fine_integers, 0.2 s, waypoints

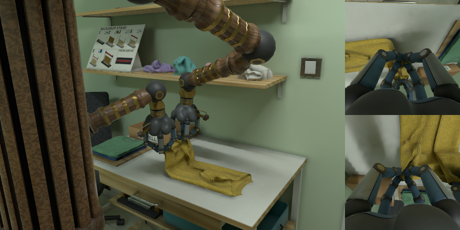R 630 52 121, 7 17 -98, -71 70 7, 9, tips 0 -15 174, 12 1 173, 1 14 174, -12 -1 173. L 462 53 123, 22 16 -96, -70 71 -5, 8, tips 0 14 174, 10 3 173, 0 -14 174, -14 0 174. Base. Camera -436 -726 617, 75 59 -28, 61 -79 -4
62973,5235,12125,-11509,27746,1956,921,0,-1482,17439,1239,82,17288,107,1398,17395,-1220,-56,17340,46178,5282,12256,-10999,26527,860,802,0,1375,17417,1024,310,17297,10,-1387,17389,-1366,-46,17428,0,0,0

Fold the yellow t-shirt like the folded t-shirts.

63025,3262,13653,-11391,27462,2346,0,0,-45,16542,-803,-45,15898,-6,-895,15806,934,10,15853,46219,3286,13804,-10891,26326,1090,0,0,40,16585,-1018,-23,15885,4,993,15780,1026,-36,15809,-6,6,-6
